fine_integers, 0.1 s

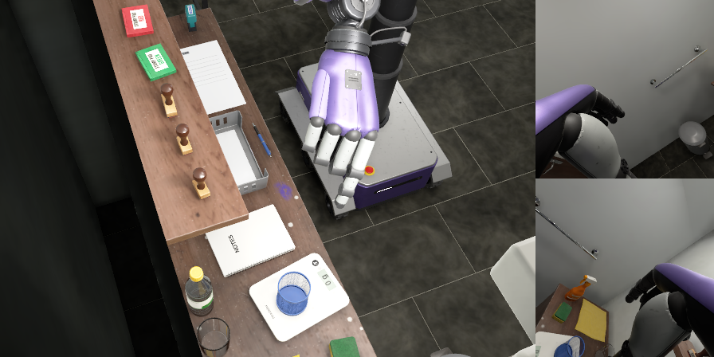R 763 -629 453, 20 -29 -94, 93 -26 28, 104, tips 27 -8 218, 26 166 221, 11 76 130, -17 70 115, -37 69 104. L 790 -12 666, 0 0 -100, -100 0 0, 168, tips 26 19 216, 37 -182 218, 7 -183 219, -22 -184 213, -49 -181 180. Camera 1342 -1041 1506, -49 22 -85, 36 93 3
76251,-62925,45342,22405,16472,-145,10365,2663,-849,21805,2641,16632,22099,1075,7642,13028,-1705,7005,11549,-3714,6853,10441,79035,-1181,66613,22239,-22185,-26,16800,2641,1855,21619,3680,-18248,21827,698,-18307,21922,-2189,-18395,21277,-4904,-18085,17996

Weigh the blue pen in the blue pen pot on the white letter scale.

73262,-63598,43653,22960,16706,1431,9368,2665,204,21791,2648,16081,21959,1077,7656,12978,-1705,7006,11618,-3722,6818,10439,78925,-1300,66702,22242,-22192,-3,16800,2641,1855,21619,3680,-18248,21827,698,-18307,21922,-2189,-18394,21277,-4904,-18085,17996
